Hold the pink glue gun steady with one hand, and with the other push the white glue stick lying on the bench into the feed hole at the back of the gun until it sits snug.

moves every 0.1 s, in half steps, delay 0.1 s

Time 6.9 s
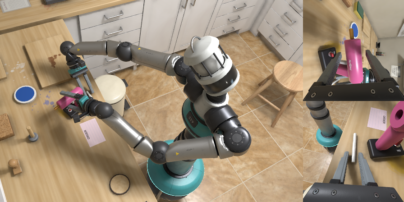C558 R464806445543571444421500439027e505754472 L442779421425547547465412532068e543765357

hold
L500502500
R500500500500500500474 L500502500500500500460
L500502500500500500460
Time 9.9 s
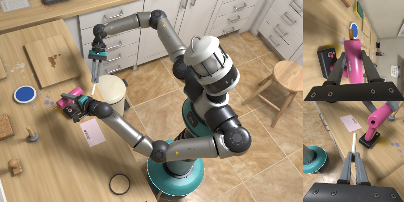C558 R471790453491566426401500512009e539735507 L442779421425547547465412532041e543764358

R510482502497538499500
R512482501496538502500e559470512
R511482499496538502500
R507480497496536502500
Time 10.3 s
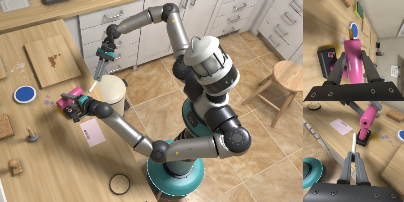C558 R473786453469565430409500541009e552726511 L442779421425547547465412532041e543764358

R505482493498534501500
R505484493498534501500
R500486491498528501500
R497490488498518501500
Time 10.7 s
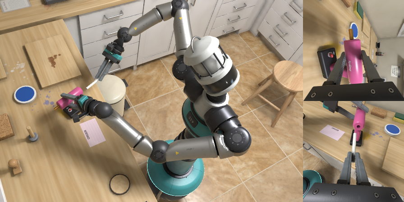C558 R475782452451563440422500563009e561718510 L442779421425547547465412532041e543764358

R496496491500508500500
R495498494
hold
hold
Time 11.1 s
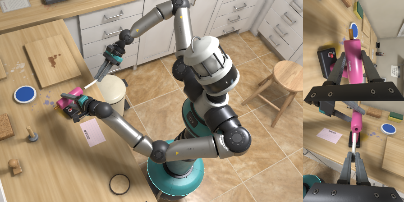C558 R473781450448563443426500567009e561714508 L442779421425547547465412532041e543764358

hold
R490496494
R480494490498498501500
R482496491
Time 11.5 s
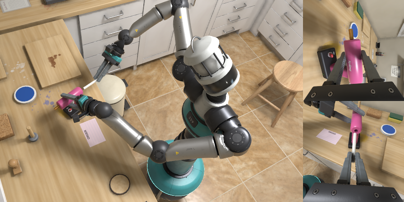C558 R472780449448563442426500567009e560714508 L442779421425547547465412532041e543764358

R490498494
R496500495
R496500495
R496502497
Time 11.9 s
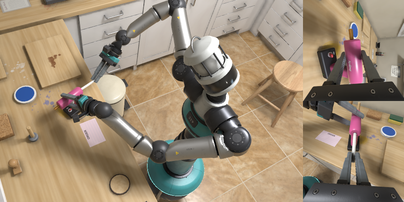C558 R470780448448563442425500566009e557714508 L442779421425547547465412532041e543764358

hold
R499502498502500499500
R499502498504500498500
R497498499506500495500
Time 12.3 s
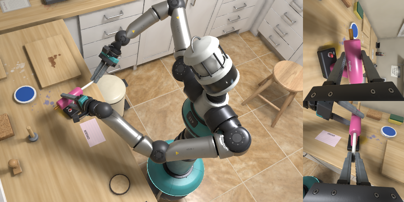C558 R469780447448563442425500566009e556714508 L442779421425547547465412532041e543764358

R496494497509500491500
R496492495509500491500
R496492495507500492500
R498496496505500496500
